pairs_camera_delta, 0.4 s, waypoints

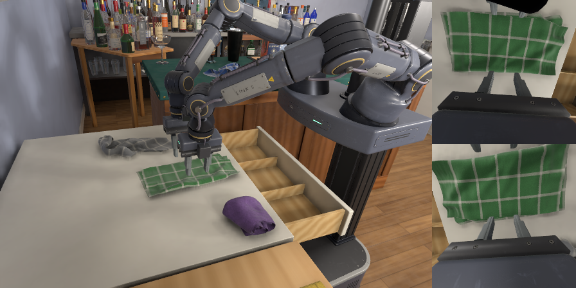R -106 24 918, 2 93 36, -93 15 -35, 43. L -53 71 804, -10 79 61, 93 -15 34, 44. Base. Camera 1301, 4 -87 -49

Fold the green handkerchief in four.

R: position x=-2 y=+26 z=+14 | L: position x=-1 y=+40 z=+24 | base forward=+0 left=+0 turn_left=+0.0
